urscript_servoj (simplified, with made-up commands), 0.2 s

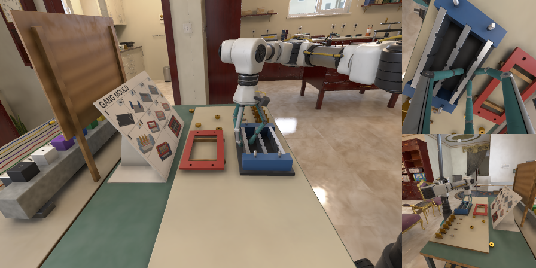R joints 90 84 -76 119 -88 96 -134, 405 -354 53, 2 0 -100, 98 -19 2, 28, tips 0 -22 199, 17 10 198, -17 10 199. Torso joints 257. Base. Camera 606 230 417, -8 -88 -47, -99 12 -6
servoj([1.5751, 1.4631, -1.3243, 2.0769, -1.5315, 1.6753, -2.3362])
rq_move(215)
set_thumb([0.000, -0.022, 0.199])
set_index([0.017, 0.010, 0.198])
set_middle([-0.017, 0.010, 0.199])
set_torso([0.257])
set_base([0.000, 0.000, 0.0000])

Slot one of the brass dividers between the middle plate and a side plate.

servoj([1.5766, 1.4627, -1.3228, 2.0770, -1.5303, 1.6774, -2.3351])
rq_move(214)
set_thumb([0.000, -0.020, 0.199])
set_index([0.018, 0.010, 0.200])
set_middle([-0.017, 0.011, 0.199])
